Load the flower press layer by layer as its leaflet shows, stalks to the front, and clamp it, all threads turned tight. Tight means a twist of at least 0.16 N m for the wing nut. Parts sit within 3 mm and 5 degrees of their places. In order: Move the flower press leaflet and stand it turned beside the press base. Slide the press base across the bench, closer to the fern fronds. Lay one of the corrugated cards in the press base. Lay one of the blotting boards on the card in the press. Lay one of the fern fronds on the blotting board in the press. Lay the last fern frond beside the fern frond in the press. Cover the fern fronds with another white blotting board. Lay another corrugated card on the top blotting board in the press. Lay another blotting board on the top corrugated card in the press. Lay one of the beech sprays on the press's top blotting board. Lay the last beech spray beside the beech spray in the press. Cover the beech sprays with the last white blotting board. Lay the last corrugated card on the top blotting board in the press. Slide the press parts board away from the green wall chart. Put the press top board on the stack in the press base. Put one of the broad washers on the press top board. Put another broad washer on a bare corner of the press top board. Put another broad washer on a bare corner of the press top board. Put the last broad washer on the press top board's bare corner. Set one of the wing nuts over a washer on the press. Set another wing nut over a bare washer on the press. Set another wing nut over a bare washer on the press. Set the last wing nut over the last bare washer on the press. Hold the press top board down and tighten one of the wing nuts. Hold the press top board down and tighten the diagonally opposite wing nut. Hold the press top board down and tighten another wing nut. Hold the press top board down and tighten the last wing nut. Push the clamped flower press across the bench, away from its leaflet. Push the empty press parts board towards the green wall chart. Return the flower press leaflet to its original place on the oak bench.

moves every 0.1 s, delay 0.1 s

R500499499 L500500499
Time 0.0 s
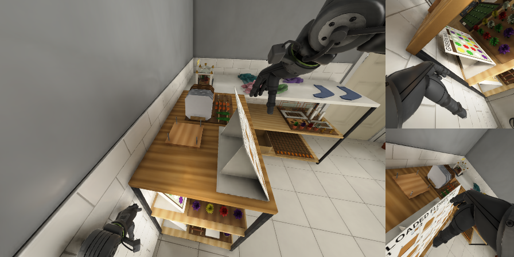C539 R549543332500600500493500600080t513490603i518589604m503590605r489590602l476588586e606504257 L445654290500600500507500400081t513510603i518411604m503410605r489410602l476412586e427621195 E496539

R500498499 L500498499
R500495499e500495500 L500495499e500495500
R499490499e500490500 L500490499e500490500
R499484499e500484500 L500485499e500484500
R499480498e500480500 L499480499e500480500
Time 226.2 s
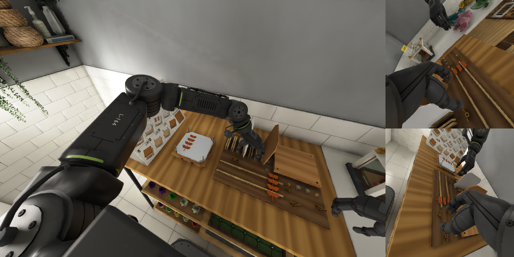C543 R605605272500600500447500585030t513518605i519561605m505560606r491534555l482533550e621559179 L562614326498600499410499543056t513495605i520426606m505426606r492466555l482467550e475550331 E526543

Re501499502 L554545462e559529479
L550541465501499498500e555529475
L540533472e541528477
L528523480
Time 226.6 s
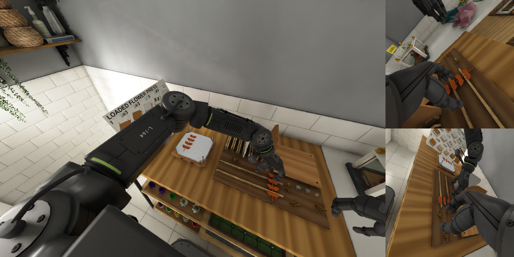C543 R605605272500600500447500585030t513518605i519561605m505560606r491534555l482533550e621558179 L581629313499600499410499543056t513495605i520426606m505426606r492466555l482467550e494560323 E526543

L514513490
L505505496
hold
hold
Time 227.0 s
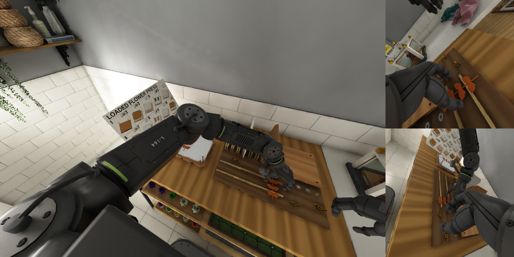C543 R605605272500600500447500585030t513518605i519561605m505560606r491534555l482533550e621558179 L587634309500600500410500543056t513495605i520426606m505426606r492466555l482467550e498563321 E526543

hold
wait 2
L498499500
L498499501
hold
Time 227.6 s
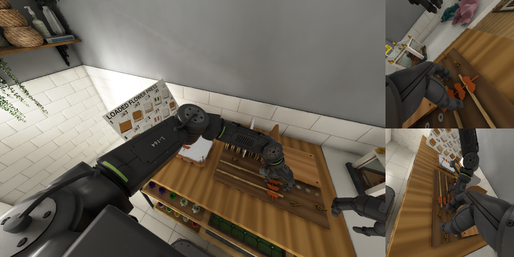C543 R605605272500600500447500585030t513518605i519561605m505560606r491534555l482533550e621558179 L587634309500600500410500543056t513495605i520426606m505426606r492466555l482467550e498563321 E526543

L498499500
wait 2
L499504500
L500509501e501514497
L501513501500499500500e503520495
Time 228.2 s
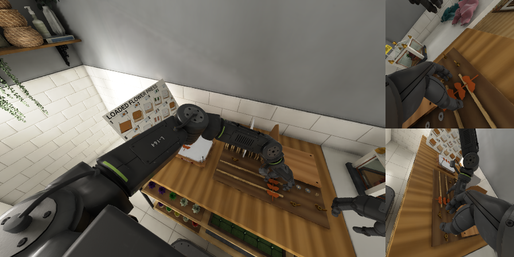C543 R605605272500600500447500585030t513518605i519561605m505560606r491534555l482533550e621558179 L587635310500600500410500543056t513495605i520426606m505426606r492466555l482467550e498565321 E526543

L501515501e501523494
L500513501e501520495
L499510500e501516496
L499505500
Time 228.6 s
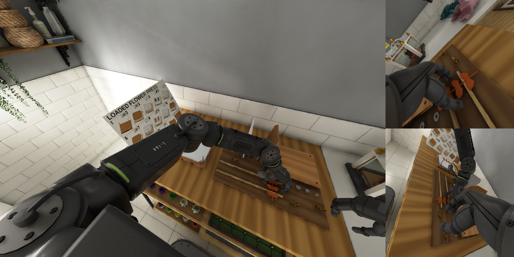C543 R605605272500600500447500585030t513518605i519561605m505560606r491534555l482533550e621558179 L588640310500600500409500542056t513495605i520426606m505426606r492466555l482467550e498572319 E526543

hold
hold
hold
Lt500496500i500504500m500505500
hold
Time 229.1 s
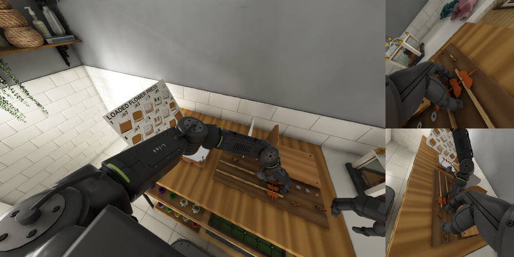C543 R605605272500600500447500585030t513518605i519561605m505560606r491534555l482533550e621558179 L588641310500600500409500542055t513495605i520427606m505427606r492466555l482467550e498573319 E526543

Li500504500m500505500
Lt499496500i500504500m500503500
Lt500499500i500501500
hold
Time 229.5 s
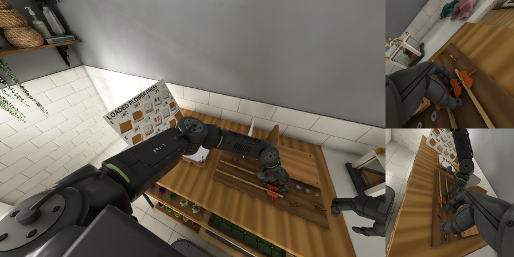C543 R605605272500600500447500585030t513518605i519561605m505560606r491534555l482533550e621558179 L588641310500600500409500542047t513491605i520432606m505432606r492466555l482467550e498573319 E526543

Lt500499500r500500499l500500499
Li500501500
hold
Lm500501500
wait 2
L498496499
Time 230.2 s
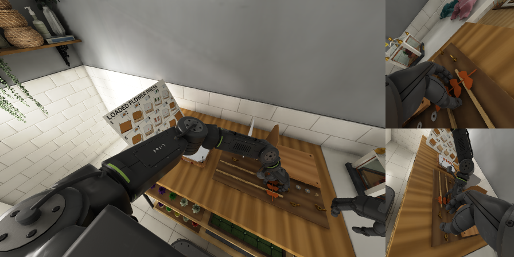C543 R605605272500600500447500585030t513518605i519561605m505560606r491534555l482533550e621558179 L588641310500600500409500542046t513491605i520432606m505432606r492466554l482467549e498573319 E526543

L498492499e499501501
L497482500e496497504
L496470502
L494454503
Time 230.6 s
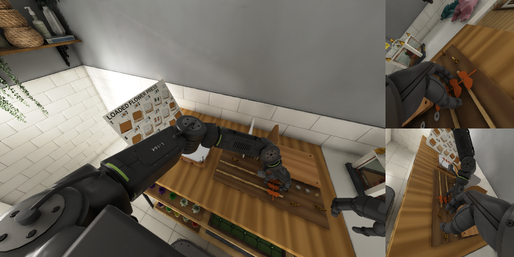C543 R605605272500600500447500585030t513518605i519561605m505560606r491534555l482533550e621558179 L588636310500600500409500542046t513491605i520432606m505432606r492466554l482467549e496571320 E526543

L491440505
L488429507e484460514
Re500502501 L485424508e484457513
L483422509e483457509
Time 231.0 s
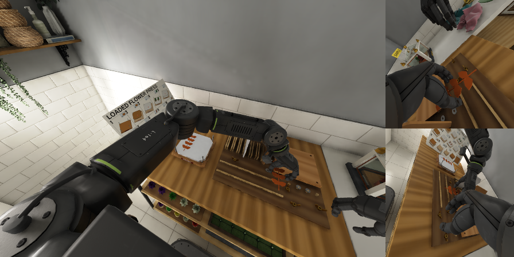C543 R605604272500600500447500585030t513518605i519561605m505560606r491534555l482533550e621558179 L584611313500600501409500542046t513491605i520432606m505432606r492466554l482467549e490556326 E526543

L480425512
L472437517
L463450523
L451467531e457487512
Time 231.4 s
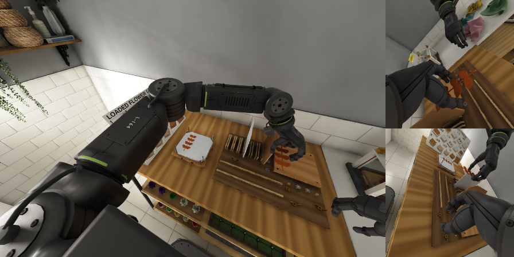C543 R605605272500600500447500585030t513518605i519561605m505560606r491534555l482533550e621559179 L575589319500600501409500542046t513491605i520432606m505432606r492466554l482467549e480546329 E526543

L442480538e450494512
L435491543e445502511
L432496545e445507508
L430499545499501501500e444505503
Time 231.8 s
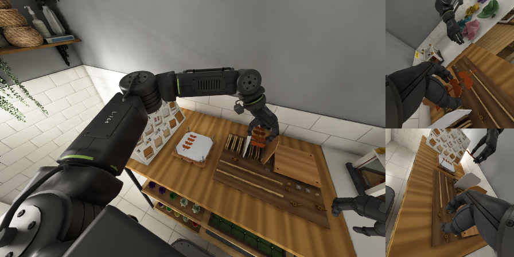C543 R605605272500600500447500585030t513518605i519561605m505560606r491534555l482533550e621559179 L554584333501600500409500542046t513491605i520432606m505432606r492466554l482467549e461545333 E526543

L430501545e447504499
L433506543e453507497
L438513540e460511496
L447527535e469515496
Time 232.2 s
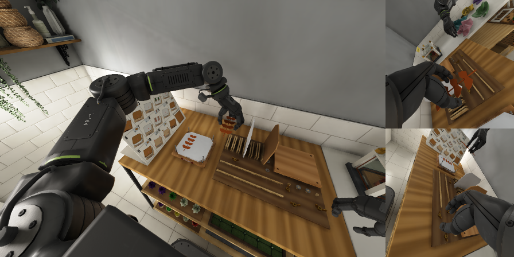C543 R605605272500600500447500585030t513518605i519561605m505560606r491534555l482533550e621559179 L531586348501600500409501542046t513491605i520432606m505432606r492466554l482467549e443548332 E526543

L456541529
L466557522
L474567516
L480568511
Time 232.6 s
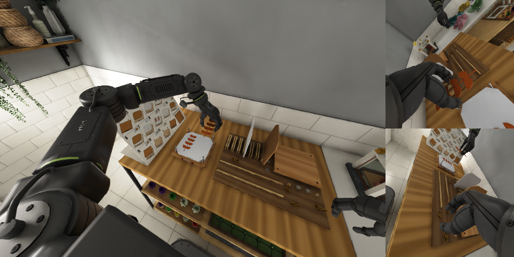C543 R605605272500600500447500585030t513518605i519561605m505560606r491534555l482533550e621559179 L518604357500600499410500543046t513491605i520432606m505432606r492466554l482467549e435557331 E526543

L484560508
L488545506
L492531504
L496516502501500500500
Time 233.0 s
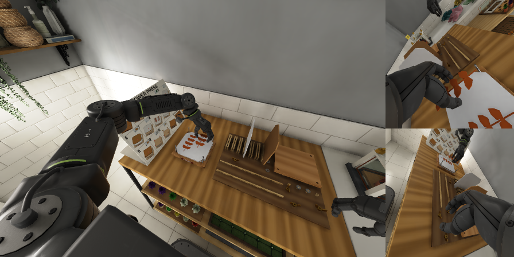C543 R605605272500600500447500585030t513518605i519561605m505560606r491534555l482533550e621559179 L513622360500600499410500543046t513491605i520432606m505432606r492466554l482467549e435565330 E526543

L498506500
L499501499
hold
hold
hold
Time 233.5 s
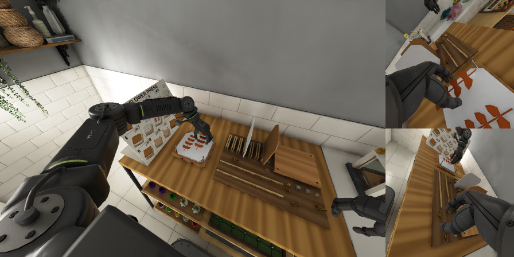C543 R605605272500600500447500585030t513518605i519561605m505560606r491534555l482533550e621559179 L513624360500600500410500543046t513491605i520432606m505432606r492466554l482467549e435566330 E526543

Lt501498500
L500499499
hold
Lt500499500
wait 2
L499504499
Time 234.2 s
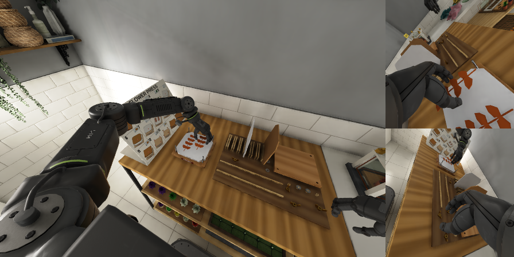C543 R605605272500600500447500585030t513518605i519561605m505560606r491534555l482533550e621559179 L513624360500600500410500543046t513491605i520432606m505432606r492466554l482467549e435566330 E526543

L500510499
L500517499500501500500t499499500
L500521499
L500521499
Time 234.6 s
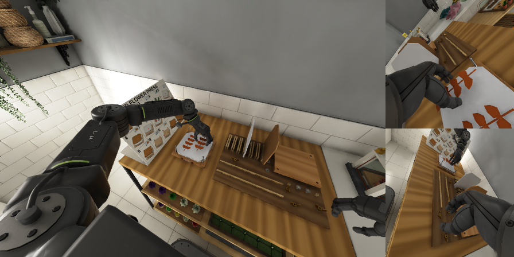C543 R605605272500600500447500585030t513518605i519561605m505560606r491534555l482533550e621559179 L513629360500600500410500543046t513491605i520432606m505432606r492466554l482467549e436569330 E526543

L500518499
L500513499
L499508499
L499504500
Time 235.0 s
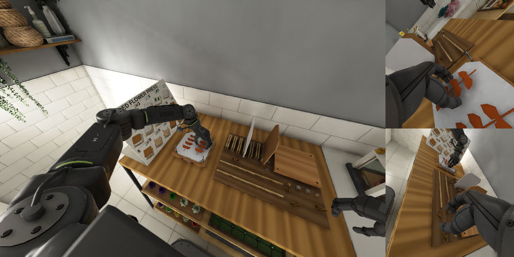C543 R605605272500600500447500585030t513518605i519561605m505560606r491534555l482533550e621559179 L514635360500600500410500544046t513491605i520432606m505432606r492466554l482467549e437572329 E526543

hold
hold
hold
L499498499t500499500
L499496499
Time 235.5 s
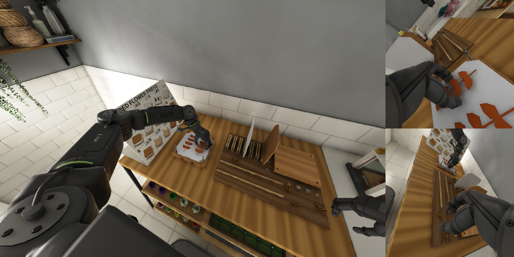C543 R605605272500600500447500585030t513518605i519561605m505560606r491534555l482533550e621559179 L513635360500600500410500543046t513491605i520432606m505432606r492466554l482467549e438572329 E526543

L499491499t500501500i500499500m500499500
L499487499t500502500i500498500m500498500e498491501
L499483499t500503500i500497500m500497500
L499481499t500504500i500496500m500495500
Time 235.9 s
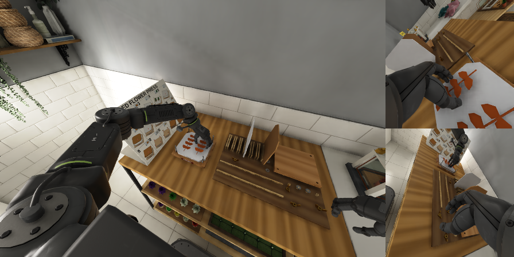C543 R605605272500600500447500585030t513518605i519561605m505560606r491534555l482533550e621559179 L513631360500600500410500543050t513492605i520430606m505431606r492466554l482467549e437569330 E526543

L500486499t500502500r500500501l500500501
hold
L499497499i500499500
hold
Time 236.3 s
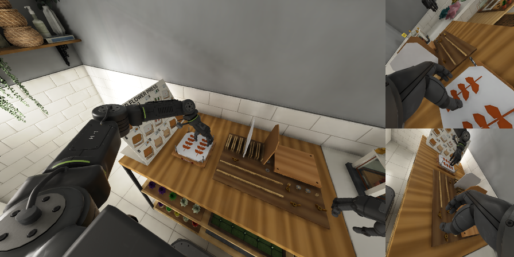C543 R605605272500600500447500585030t513518605i519561605m505560606r491534555l482533550e621559179 L513628360500600500410500543055t512494605i520427606m505427606r492466555l482467550e436568330 E526543

L499499499
L500498499t500498500i500501500m500503500
L505493499502500499500t500493500i500507500m500509500
L513485499503500498500t500489500i500511500m500512500
L525472499506500497500t500489500i500511500m500513500
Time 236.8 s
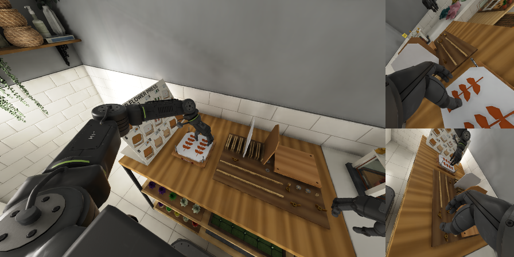C543 R605605272500600500447500585030t513518605i519561605m505560606r491534555l482533550e621559179 L515626360501600501410500543043t513489605i520433606m505434606r492466555l482467550e437567330 E526543

L536460499508500497500t500490500i500512500m500512500
L545451498510500496500t500490500i500506500m500506500e523478507
L549447498512500495500t500496499i500507499m500504499e527474507
L553448498513500494500t500495499m500502499e531473506
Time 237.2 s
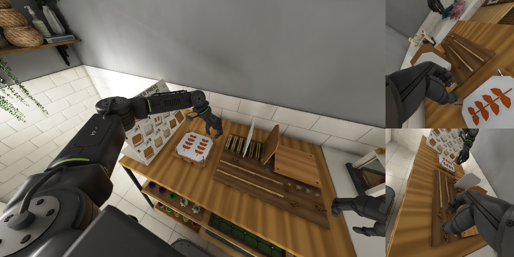C543 R605605272500600500447500585030t513518605i519561605m505560606r491534555l482533550e621559179 L530610361505599513410499543021t513478605i520444606m505445606r492466555l482467550e444560332 E526543

L556454498513500494500t500500499m500502499
L561466498514500493500t500499500m500501500
L566479499515500492500t500501500i499500500
L567491498516500492500e551494497
